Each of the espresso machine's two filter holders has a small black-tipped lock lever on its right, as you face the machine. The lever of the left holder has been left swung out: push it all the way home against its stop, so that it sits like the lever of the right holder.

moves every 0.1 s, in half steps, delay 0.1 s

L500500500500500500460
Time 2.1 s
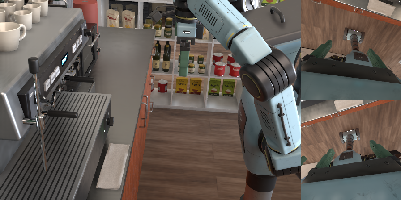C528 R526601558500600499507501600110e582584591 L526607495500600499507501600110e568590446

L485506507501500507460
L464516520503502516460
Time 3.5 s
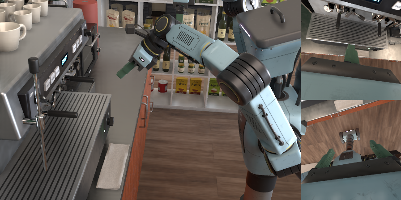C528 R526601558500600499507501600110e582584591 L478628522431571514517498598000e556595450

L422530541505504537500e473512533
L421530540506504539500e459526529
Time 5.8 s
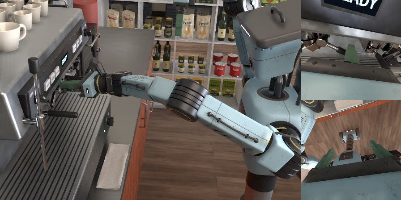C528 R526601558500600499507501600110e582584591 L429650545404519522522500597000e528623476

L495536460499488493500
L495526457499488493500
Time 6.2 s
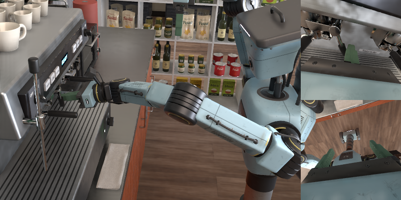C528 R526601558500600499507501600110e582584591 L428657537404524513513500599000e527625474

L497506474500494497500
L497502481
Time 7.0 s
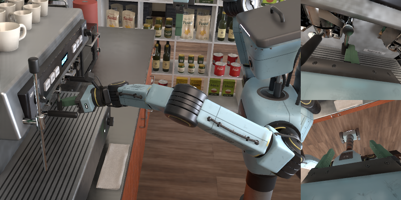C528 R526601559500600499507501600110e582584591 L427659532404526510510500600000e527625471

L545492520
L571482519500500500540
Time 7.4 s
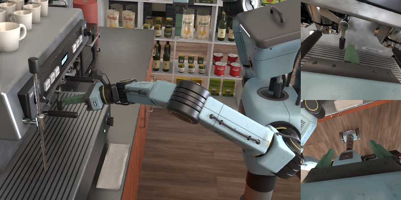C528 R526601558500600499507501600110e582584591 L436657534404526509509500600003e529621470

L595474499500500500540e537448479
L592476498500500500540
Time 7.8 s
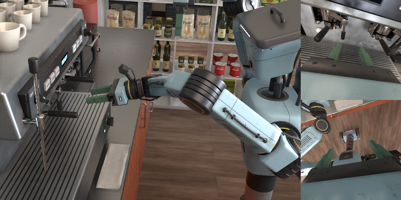C528 R526601558500600499507501600110e582585591 L456652534404525509509500600061e536610465

L527492498500500500535
hold
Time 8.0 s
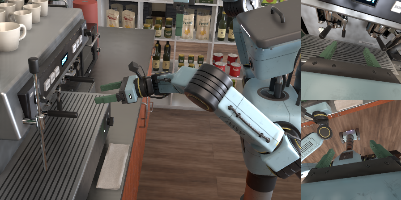C528 R526601558500600499507501600110e582585591 L463650534404526509509500600090e539607463

hold
hold
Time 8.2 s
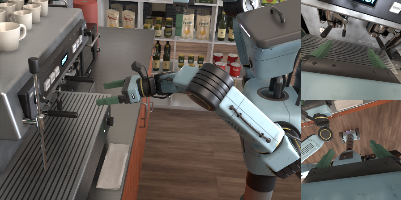C528 R526601558500600499507501600110e582585591 L464650533404526509509500600110e539607463

hold
hold
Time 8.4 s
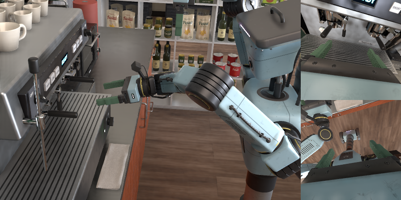C528 R526601558500600499507501600110e582585591 L464650533404526509509500600110e539607463

hold
hold
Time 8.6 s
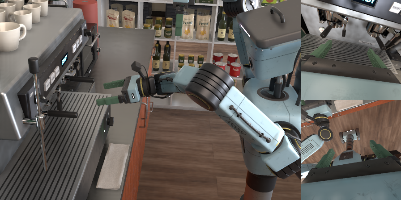C528 R526601558500600499507501600110e582585591 L464650533404526509509500600110e539607463

hold
hold
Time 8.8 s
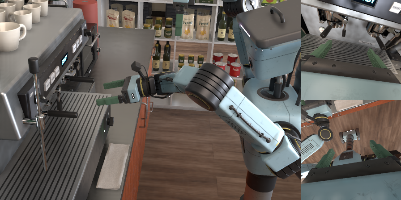C528 R526601558500600499507501600110e582585591 L464650533404526509509500600110e539607463

hold
hold
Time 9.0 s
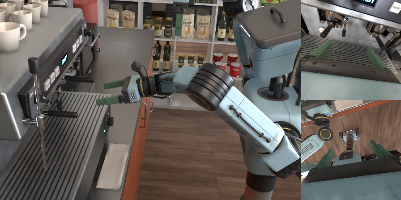C528 R526601558500600499507501600110e582585591 L464650533404526509509500600110e539607463

done
